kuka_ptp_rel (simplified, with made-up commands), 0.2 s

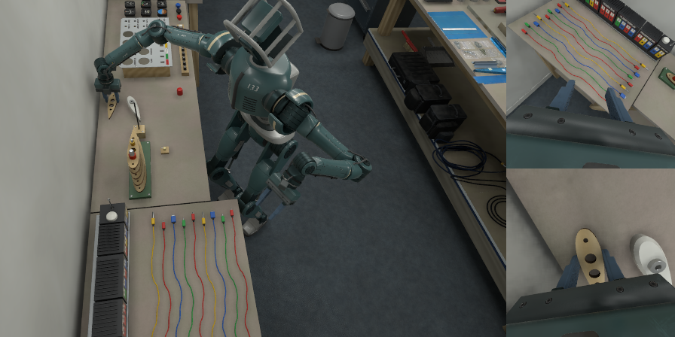R joints 82 67 -111 58 -77 65 114, 450 -580 13, 0 0 -100, -82 58 0, 41. L joints 133 115 -106 133 -101 79 19, 362 439 282, 67 0 -74, 0 -100 0, 57. Torso joints 397. Base. Camera 866 794 1357, -44 -39 -81, -76 64 11

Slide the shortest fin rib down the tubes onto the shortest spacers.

R: PTP_REL {A1 3.58, A2 2.17, A3 0.46, A4 3.67, A5 -2.33, A6 3.17, A7 0.57}
R: GRIP(27.7)
L: PTP_REL {A1 0.00, A2 0.07, A3 0.02, A4 0.00, A5 0.02, A6 0.00, A7 -0.06}
